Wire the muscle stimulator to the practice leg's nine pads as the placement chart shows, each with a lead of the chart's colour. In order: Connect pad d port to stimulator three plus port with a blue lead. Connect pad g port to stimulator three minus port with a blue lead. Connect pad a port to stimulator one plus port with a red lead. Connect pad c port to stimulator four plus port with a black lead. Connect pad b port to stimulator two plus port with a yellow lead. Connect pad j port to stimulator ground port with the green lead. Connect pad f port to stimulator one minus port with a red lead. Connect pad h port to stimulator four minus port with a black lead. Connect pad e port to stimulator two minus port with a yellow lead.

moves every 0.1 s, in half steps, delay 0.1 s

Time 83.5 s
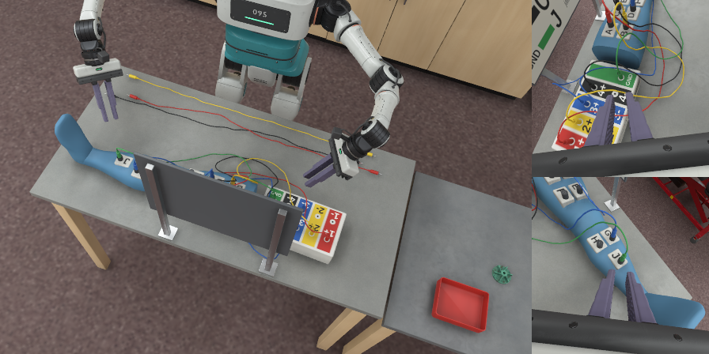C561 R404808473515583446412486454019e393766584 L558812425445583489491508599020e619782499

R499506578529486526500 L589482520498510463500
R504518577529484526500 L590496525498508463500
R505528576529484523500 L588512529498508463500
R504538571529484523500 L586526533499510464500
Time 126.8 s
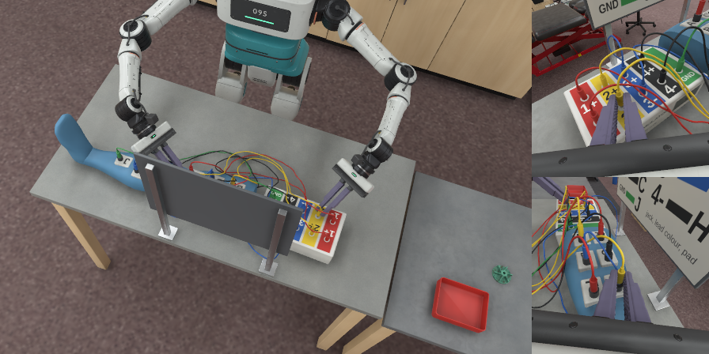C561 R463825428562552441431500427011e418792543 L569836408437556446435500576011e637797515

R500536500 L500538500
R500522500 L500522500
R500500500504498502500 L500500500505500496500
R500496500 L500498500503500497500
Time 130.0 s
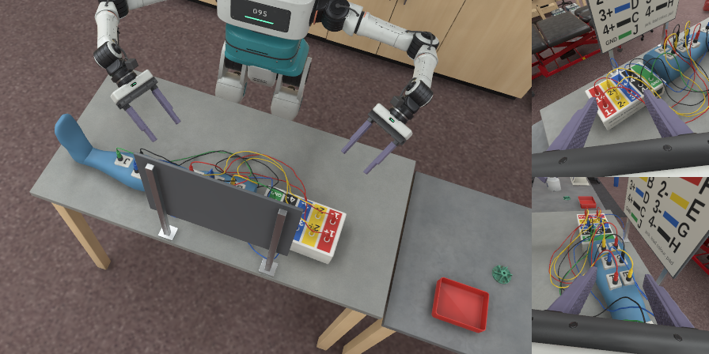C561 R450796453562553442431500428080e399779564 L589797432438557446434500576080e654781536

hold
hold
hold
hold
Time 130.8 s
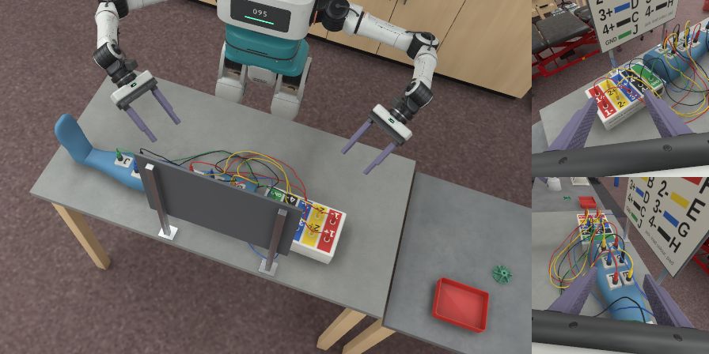C561 R450797453562553442431500427080e399779564 L589797432438557446435500576080e654781536

done
